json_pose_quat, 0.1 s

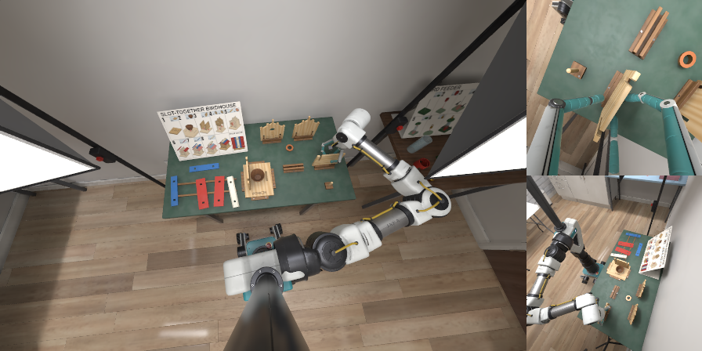R 462 -467 122, -1 0 -100, 99 -12 -1, 45, tips 0 -29 200, 25 14 200, -25 14 200. Base. Camera 105 -23 989, 35 -7 -93, -21 -98 -1
{"arm": {"position": [0.462, -0.467, 0.122], "rotation": [0.003, -0.747, -0.665, 0.001], "gripper": 0.045, "thumb": [0.000, -0.029, 0.200], "index": [0.025, 0.014, 0.200], "middle": [-0.025, 0.014, 0.200]}, "base": [0.000, 0.000, 0.000]}

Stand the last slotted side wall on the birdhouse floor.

{"arm": {"position": [0.461, -0.467, 0.119], "rotation": [0.002, -0.746, -0.665, 0.001]}}
